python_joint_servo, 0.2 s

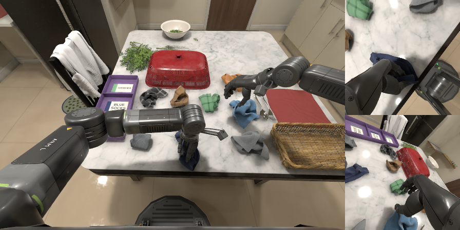R joints 89 62 -99 101 88 -42 -1, 502 -254 179, 0 1 -100, 77 64 1, 44, tips 15 18 124, 21 76 125, 4 77 125, -12 77 122, -27 79 109. L joints 62 6 -90 90 63 -88 63, 306 -63 42, -58 23 -78, -73 29 63, 2, tips 16 -43 123, 23 -60 126, 4 -61 124, -12 -56 122, -28 -58 110. Torso joints 320. Base. Head 0 52. Camera 78 -3 643, 60 0 -80, 0 -100 0
right.servo_j([1.557, 1.084, -1.729, 1.762, 1.529, -0.736, -0.017])
right.gripper.move(0.044)
right.move_thumb(0.015, 0.018, 0.124)
right.move_index(0.021, 0.076, 0.125)
right.move_middle(0.004, 0.077, 0.125)
right.move_ring(-0.012, 0.077, 0.122)
right.move_little(-0.027, 0.079, 0.109)
left.servo_j([1.088, 0.103, -1.563, 1.576, 1.095, -1.541, 1.105])
left.gripper.move(0.002)
left.move_thumb(0.016, -0.043, 0.123)
left.move_index(0.023, -0.060, 0.126)
left.move_middle(0.004, -0.061, 0.124)
left.move_ring(-0.012, -0.056, 0.122)
left.move_little(-0.028, -0.058, 0.110)
torso.move(0.320)
base.move(0.000, 0.000, 0.000)
head.move(0.001, 0.906)

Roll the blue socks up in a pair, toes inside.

right.move_ring(-0.012, 0.076, 0.122)
right.move_little(-0.027, 0.078, 0.109)
left.servo_j([1.085, 0.081, -1.551, 1.507, 1.118, -1.547, 1.096])
left.gripper.move(0.000)
left.move_thumb(0.019, -0.068, 0.109)
left.move_index(0.020, -0.042, 0.118)
left.move_middle(0.004, -0.056, 0.122)
left.move_little(-0.028, -0.057, 0.110)
head.move(-0.001, 0.904)
